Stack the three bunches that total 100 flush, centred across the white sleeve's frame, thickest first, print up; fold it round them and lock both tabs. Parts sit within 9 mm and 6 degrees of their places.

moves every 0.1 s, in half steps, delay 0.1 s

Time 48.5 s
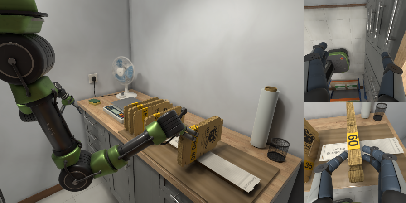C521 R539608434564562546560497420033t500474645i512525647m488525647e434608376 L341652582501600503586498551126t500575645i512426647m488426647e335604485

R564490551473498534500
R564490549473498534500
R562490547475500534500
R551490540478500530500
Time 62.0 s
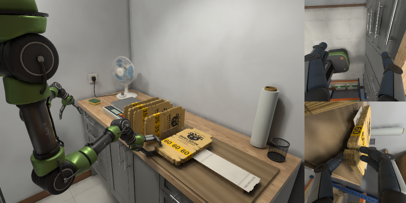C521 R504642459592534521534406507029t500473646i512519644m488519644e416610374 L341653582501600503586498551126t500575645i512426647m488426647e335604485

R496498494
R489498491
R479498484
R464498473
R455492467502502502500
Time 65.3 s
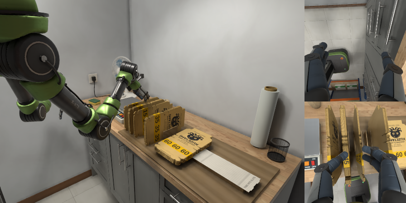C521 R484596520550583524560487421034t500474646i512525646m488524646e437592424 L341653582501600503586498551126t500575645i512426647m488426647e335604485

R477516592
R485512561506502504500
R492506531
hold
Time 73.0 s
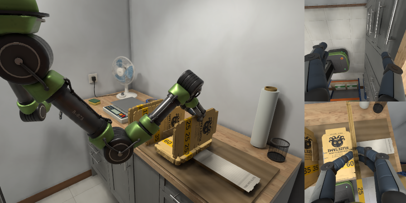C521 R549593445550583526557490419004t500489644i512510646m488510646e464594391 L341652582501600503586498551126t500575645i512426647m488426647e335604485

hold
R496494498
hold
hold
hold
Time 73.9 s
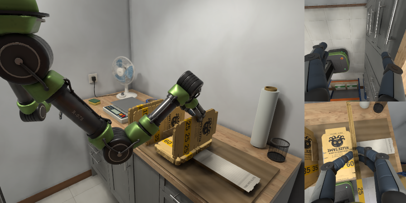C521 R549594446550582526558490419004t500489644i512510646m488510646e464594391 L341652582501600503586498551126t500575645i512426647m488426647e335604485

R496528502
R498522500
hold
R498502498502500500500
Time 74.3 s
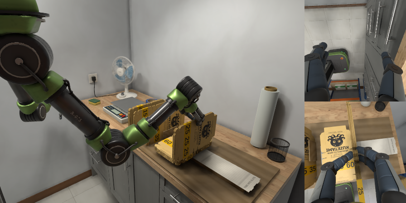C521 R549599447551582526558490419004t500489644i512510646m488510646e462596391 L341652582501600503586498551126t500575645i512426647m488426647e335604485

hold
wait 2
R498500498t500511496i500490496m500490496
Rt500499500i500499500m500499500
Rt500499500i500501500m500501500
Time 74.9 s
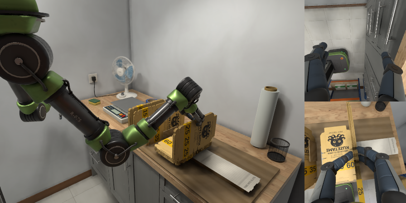C521 R549599447551582527558490419005t500488645i512511646m488511646e461596390 L341652582501600503586498551126t500575645i512426647m488426647e335604485

Rt500498500i500503500m500503500
Rt500497500i500504500m500504500
hold
Ri500503500
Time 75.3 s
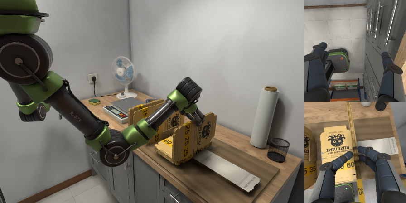C521 R548599447551582527558490419012t500485645i512514646m488514646e461596390 L341653582501600503586498551126t500575645i512426647m488426647e335604485

Rm500502500
R493500493502500498500m500501500
R485500485504500494500
R468502473511500487500t500499500i500501500m500501500
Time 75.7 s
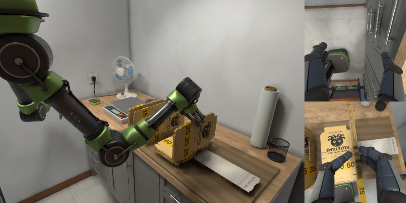C521 R548600446551582527558490419015t500484645i512516646m488516646e461596390 L341652582501600503586498551126t500575645i512426647m488426647e335604485

R448504454518500478500
R429506440524500472500t500498500
R418506432527500466500
R414506429529500464500
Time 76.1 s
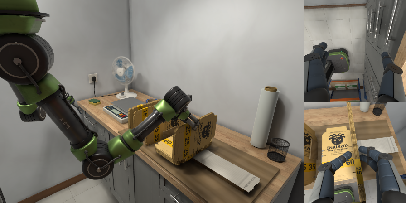C521 R540600439561571535557492418017t500482645i512517646m488517646e449603384 L341652582501600503586498551126t500575645i512426647m488426647e335604485

R412506429529500464500
R420504434527500468500
R434504447522500472500
R455502463515500481500
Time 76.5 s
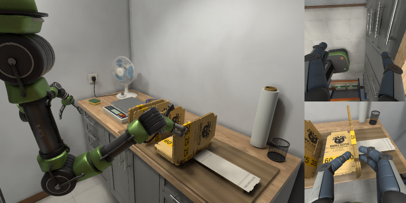C521 R526601428573551545555494417018t500482645i512517646m488517646e422610374 L341652581501600503586498551126t500575645i512426647m488426647e335604485

R476502480
R491500491504500496500
hold
hold
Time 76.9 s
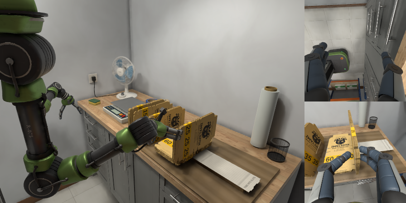C521 R521601425576544548555495417018t500482645i512517647m488517646e411610372 L341653582501600503586498551126t500575645i512426647m488426647e335604485

hold
hold
hold
R500500496
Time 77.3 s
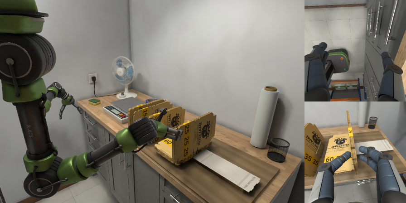C521 R521601425576543548555495417018t500482645i512517647m488517646e410610372 L341652582501600503586498551126t500575645i512426647m488426647e335604485

R502502496
hold
hold
hold
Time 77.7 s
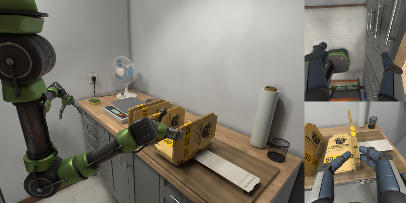C521 R522601425576544548555495417018t500482645i512517647m488517646e410610372 L341653582501600503586498551126t500575645i512426647m488426647e335604485

hold
Rt500503500i500496500m500496500
Rt500504500i500495500m500495500
hold
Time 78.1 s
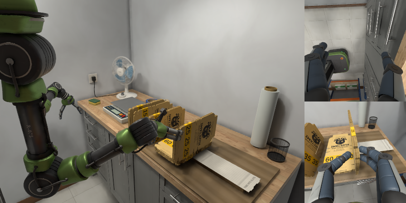C521 R522601425576544548555495417016t500483645i512516647m488515647e410610372 L341652582501600503586498551126t500575645i512426647m488426647e335604485

Rt500504500i500495500m500495500
Rt500504500i500495500m500495500
Ri500495500m500495500
Rt500503499i500497499m500497499
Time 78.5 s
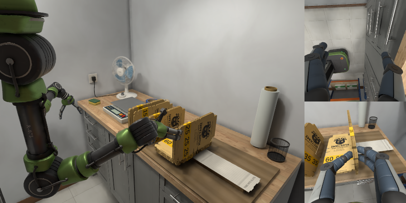C521 R522601425576544548555495417008t500486646i512511647m488511647e410610372 L341652582501600503586498551126t500575645i512426647m488426647e335604485

Rt500513494i500490495m500490495
Rt500521488i500484491m500483491
Rt500524487i500482491m500482491
R498498498i500482491m500481491
R494498502498500496500
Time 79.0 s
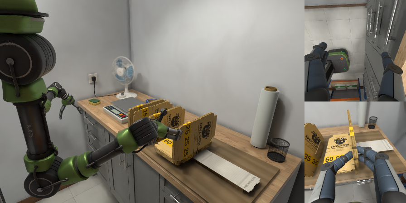C521 R522601425576544548555495417004t500488644i512510646m488510646e411610372 L341653582501600503586498551126t500575645i512426647m488426647e335604485

R489498509491500493500
R480500520483500487500
R470502530476500482500
R465506539472500476500
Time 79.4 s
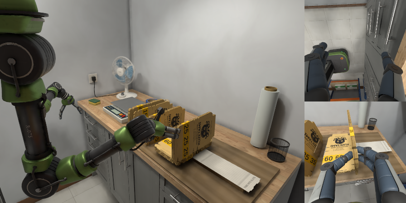C521 R520601427578543545554487417004t500488644i512510646m488510646e409610371 L341652582501600503586498551126t500575645i512426647m488426647e335604485

R461510543468500473500
R460514545466500473500
R461518543466498473500
R463522541466498473500
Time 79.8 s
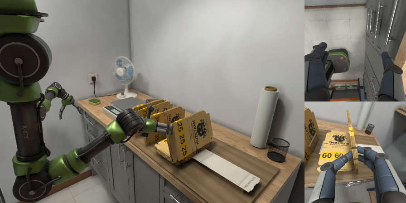C521 R514603435585538537550463422004t500488644i512510646m488510646e404609368 L341653582501600503586498551126t500575645i512426647m488426647e335604485

R463524541466498473500
R465528539466500471500
R465530539466500471500
R467534537466500471500
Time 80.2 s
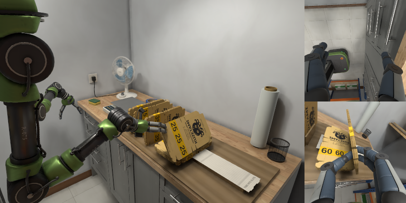C521 R508608442591530530542440432004t500488644i512510646m488510646e401609362 L341653582501600503586498551126t500575645i512426647m488426647e335604485

R469538535466500473500
R472542530466500473500
R474544528466498473500
R478546524464498473500
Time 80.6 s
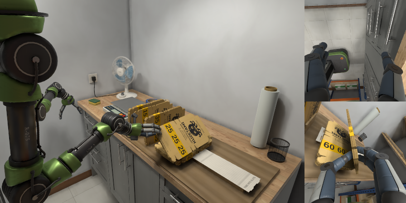C521 R503614448595520525531421447004t500488644i512509646m488510646e403608358 L341653582501600503586498551126t500575645i512426647m488426647e335604485

R482550522464496475500
R483554517462496477500
R485558515462496479500
R489560511460498479500
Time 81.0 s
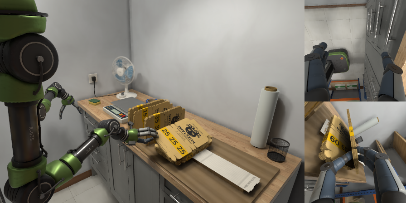C521 R499623452597511523519408466004t500488644i512509646m488510646e406609358 L341653582501600503586498551126t500575645i512426647m488426647e335604485

R491562509462498479500
R494560504462498479500
R496556502467498483500
R498544500473498486500
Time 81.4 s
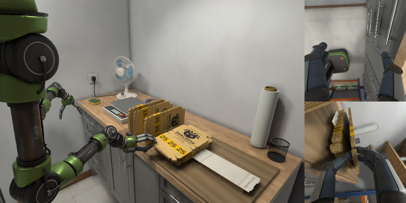C521 R498633454597503523506401488004t500488644i512509646m488510646e409609360 L341653582501600503586498551126t500575645i512426647m488426647e335604485

R500530500481500491500
R500516498490500495500
hold
hold
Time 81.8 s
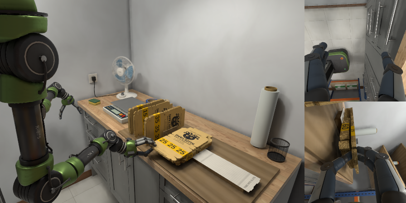C521 R498638454597500523500400499004t500488644i512509646m488510646e410610362 L340652582501600503586497551126t500575645i512426647m488426647e335604485

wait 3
Rt500512495i500491497m500490496
Rt500501500i500499500m500499500
Rt500499500i500501500m500501500
Rt500498500i500503500m500503500
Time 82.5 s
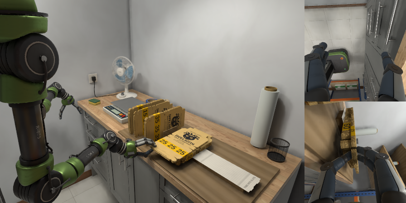C521 R498639454597500523500400499007t500486645i512510646m488510647e410610362 L341653582501600503586498551126t500575645i512426647m488426647e335604485

Rt500497500i500504500m500504500
hold
Rt500498500
hold
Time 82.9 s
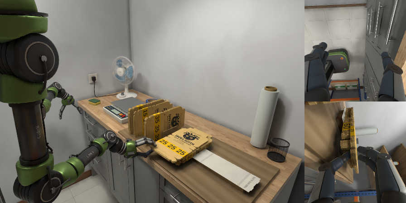C521 R498639454597500523501400499013t500484645i512514646m488514647e410610362 L341653582501600503586498551126t500575645i512426647m488426647e335604485

R496500494
R489500489t500499500
R476500478t500499499
R463500463500500502500t500500499i500501500m500501500
R467494442498498506500t500501500i500502500m500503500
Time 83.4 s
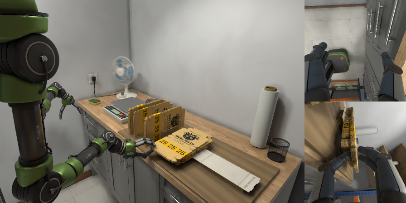C521 R496639453597501523501400499015t500483645i512514646m488514647e410609360 L341653582501600503586498551126t500575645i512426647m488426647e335604485

R490482423495496514500t500500501
R520474422493496519500i500502500
R542472442496496520500t500499501
R552480476497498514500
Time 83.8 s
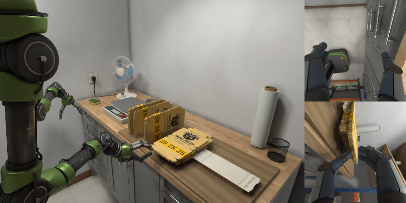C521 R494637442597508524507400502017t500483645i512516646m488517647e405607351 L341652582501600503586498551126t500575645i512426647m488426647e335604485

R559488509499498508500
R554494528
R545498531
R532498524
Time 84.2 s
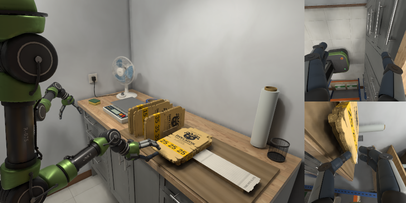C521 R503634441596514526514401504018t500482645i512517646m488517647e403608356 L341653582501600503586498551126t500575645i512426647m488426647e335604485

hold
hold
Rt500499500
hold
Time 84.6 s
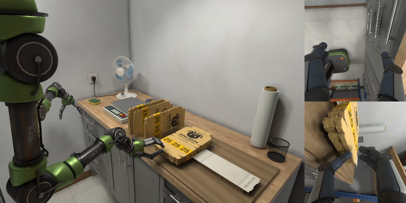C521 R507634444596515526514401504018t500482645i512517646m488517647e406609360 L341653582501600503586498551126t500575645i512426647m488426647e335604485

R500500498
Ri500501500
R491498493t500505498i500497499m500496498
R485492487502502502500t500512496i500492498m500491497
R477480486507506507500t500502500i500498500m500499500
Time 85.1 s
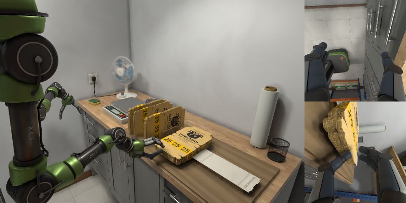C521 R506634444596514526514401503015t500484644i512516646m488515646e406609360 L341653582501600503586498551126t500575645i512426647m488426647e335604485

R473468492513510515500t500503499i500497499m500497499
R476456502520514524500t500495503i500503502m500503502
R479448512524516530500
R483444517527518532500
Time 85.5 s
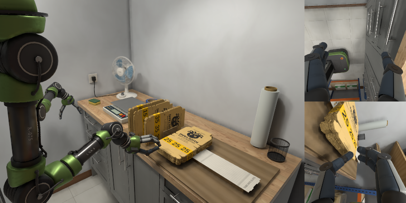C521 R502629443595522521524403494010t500486645i512514646m488513646e405609358 L341652582501600503586498551126t500575645i512426647m488426647e335604485

R485442519529518532500t500499500i500501500
R485442519529520532500
R485440517529520532500
R485442517529520532500
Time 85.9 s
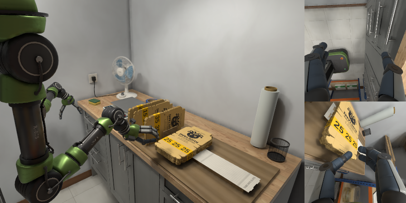C521 R499620447592537516540412475014t500484645i512515646m488515647e409610364 L341653582501600503586498551126t500575645i512426647m488426647e335604485

R485442517529518534500
R488442523529518534500
R488442529529518534500
R493444543527520532500
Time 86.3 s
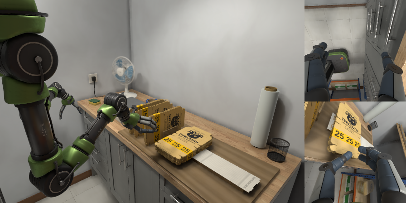C521 R497610451585552513552426456014t500484645i512515646m488515647e415610372 L341653582501600503586498551126t500575645i512426647m488426647e335604485

R497446556527520532500
R500448574529520532500
R503450590529518532500
R506454606529518532500
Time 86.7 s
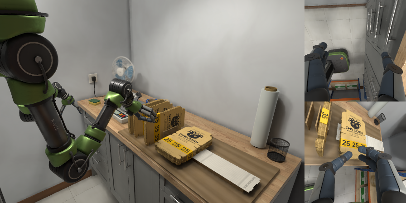C521 R496602461575565513558445439014t500484645i512515646m488515647e424609385 L341653582501600503586498551126t500575645i512426647m488426647e335604485

R509458616529518532500
R508466622526516530500
R506474626524514528500
R504488626520512522500
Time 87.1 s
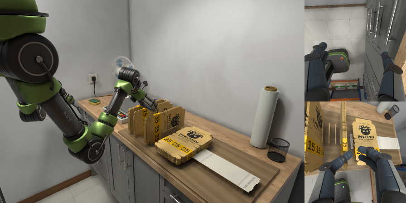C521 R497595481564575517559467426014t500484645i512515646m488515647e434604402 L341653582501600503586498551126t500575645i512426647m488426647e335604485

R502502626518512521500
R498516629515510517500
R496524625515508513500
R495524607513506509500
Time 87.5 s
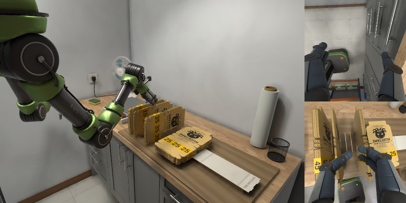C521 R497596504555581520556481420014t500484645i512515646m488515647e440596415 L341653582501600503586498551126t500575645i512426647m488426647e335604485

R496520581509504507500
R498512546
hold
hold
